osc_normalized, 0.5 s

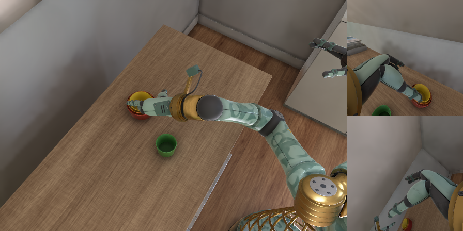R 346 85 1183, 30 94 14, 95 -29 -11, 81, tips 13 -10 103, 18 89 104, 3 90 105. L 424 464 1026, 73 12 -67, 16 -99 0, 59, tips 13 10 103, 13 -87 105, 6 -36 62. Camera 8 517 1682, 47 -14 -87, -23 -97 3

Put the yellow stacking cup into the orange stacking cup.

[0.002, 0.001, -0.001, 0.000, 0.000, 0.000, -1.00, 0.000, 0.000, 0.000, 0.000, 0.000, 0.000, 0.000, 0.000, 0.000, -0.004, -0.001, 0.009, 0.000, 0.000, 0.000, -0.48, 0.000, 0.000, 0.000, 0.000, 0.000, 0.000, 0.000, 0.000, 0.000]
